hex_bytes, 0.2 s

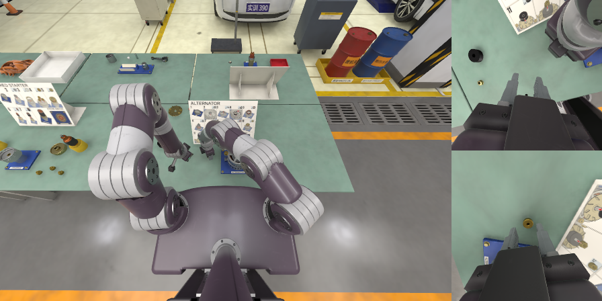R -104 870 428, 0 100 1, -39 -1 92, 41. L -216 740 372, -4 93 37, 82 24 -52, 35. Base. Head 0 62. Camera 925, 0 88 47, 100 0 0

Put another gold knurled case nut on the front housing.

80580C8807EB7F56C7911800800800800800800A01800800800800800
